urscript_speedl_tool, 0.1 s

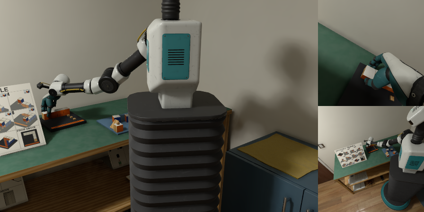R -611 592 1603, -17 97 -14, -64 0 77, 31, tips 16 23 124, 24 69 126, 6 69 125, -11 43 56, -22 42 51. Base. Camera 639, 0 32 95, 100 -1 0

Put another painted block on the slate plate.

speedl(in_tool([0.000, 0.000, 0.000, 0.00, 0.00, 0.00]), a=5)
rq_move(212)
set_thumb([-0.019, -0.130, 0.031])
set_index([0.005, 0.076, 0.021])
set_middle([0.001, 0.060, 0.019])
set_ring([0.000, 0.000, 0.000])
set_little([0.000, 0.000, 0.000])
set_base([0.000, 0.000, 0.00])
